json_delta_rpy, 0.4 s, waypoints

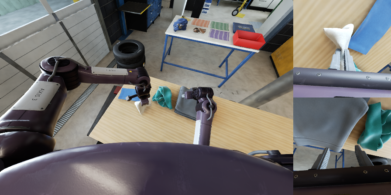R 514 -298 959, 50 -3 -87, -4 100 -5, 60. L 480 28 941, 20 4 -98, 93 29 20, 8. Base. Head 0 58. Camera 125 -1 1561, 53 0 -85, 0 -100 0

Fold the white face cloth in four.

{"right": {"position": {"x": -1.5, "y": -2.0, "z": 0.9}, "rotation": {"roll": 2.4, "pitch": -0.1, "yaw": -1.5}}, "left": {"position": {"x": -3.7, "y": -16.0, "z": -0.2}, "rotation": {"roll": 2.2, "pitch": -2.4, "yaw": -13.8}, "grip": 0.05}, "base": {"forward": -0.1, "left": 0.0, "turn_left": 0.0}}
